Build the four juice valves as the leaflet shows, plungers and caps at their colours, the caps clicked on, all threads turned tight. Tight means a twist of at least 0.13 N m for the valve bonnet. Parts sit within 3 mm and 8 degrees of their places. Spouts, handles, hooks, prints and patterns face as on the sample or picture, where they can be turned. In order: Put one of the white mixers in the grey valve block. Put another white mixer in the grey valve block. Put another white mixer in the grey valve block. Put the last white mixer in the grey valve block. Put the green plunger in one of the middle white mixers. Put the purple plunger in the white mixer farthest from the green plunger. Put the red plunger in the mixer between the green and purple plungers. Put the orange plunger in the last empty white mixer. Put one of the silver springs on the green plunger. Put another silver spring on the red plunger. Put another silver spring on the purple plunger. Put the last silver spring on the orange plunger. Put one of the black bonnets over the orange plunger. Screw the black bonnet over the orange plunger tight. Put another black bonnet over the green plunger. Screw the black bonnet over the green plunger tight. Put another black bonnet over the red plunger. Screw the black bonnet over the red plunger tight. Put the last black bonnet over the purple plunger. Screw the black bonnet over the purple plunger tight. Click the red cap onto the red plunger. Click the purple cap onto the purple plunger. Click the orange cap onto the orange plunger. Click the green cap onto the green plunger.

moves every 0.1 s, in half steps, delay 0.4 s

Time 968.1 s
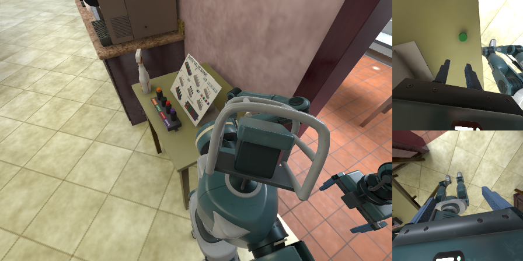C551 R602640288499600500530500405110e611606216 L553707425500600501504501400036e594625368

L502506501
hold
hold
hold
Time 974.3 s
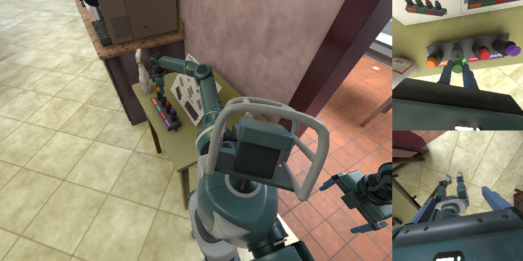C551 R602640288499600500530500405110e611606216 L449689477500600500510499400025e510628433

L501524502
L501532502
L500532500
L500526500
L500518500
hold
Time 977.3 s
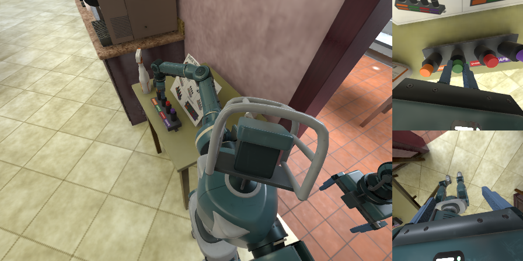C551 R602640288499600500530500405110e611606216 L449698477501600500510499400025e509631434

hold
hold
L499482498
L503460495500500500512
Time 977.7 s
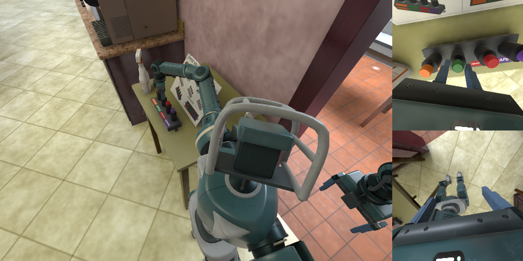C551 R602640288499600500530500405110e611606216 L449698477501600500510499400036e509631434

L511438486
L517426474500500500523
L523430464
L525446459500500500513
L519474467e533468490
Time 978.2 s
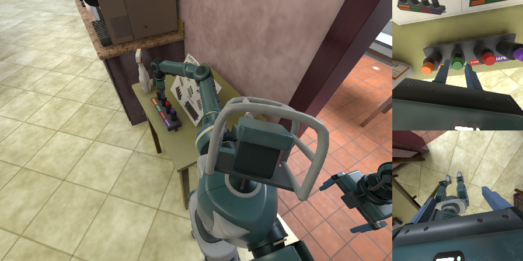C551 R602640288499600500530500405110e611606216 L449693476501600500510499400046e511628434

L512496478
L505504490
hold
L500502500
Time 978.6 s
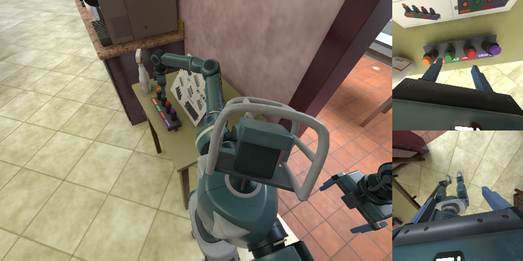C551 R602640288499600500530500405110e611606216 L454680469501600500510500400070e518621432

hold
hold
hold
hold
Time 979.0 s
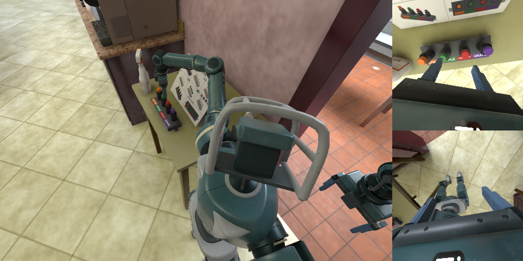C551 R602640288499600500530500405110e611606216 L455679467501600500510500400070e521618431

hold
hold
hold
hold
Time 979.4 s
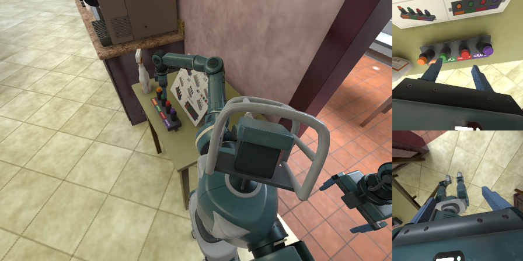C551 R602640288499600500530500405110e611606216 L455679467501600500510500400070e521618431

hold
hold
hold
hold
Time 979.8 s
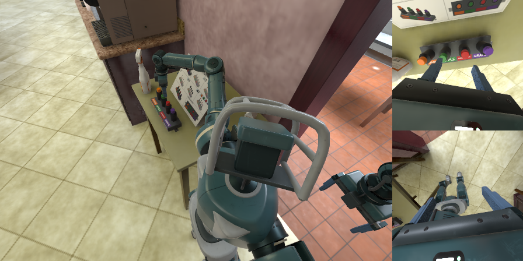C551 R602640288499600500530500405110e611606216 L455679467501600500510500400070e521618431

done
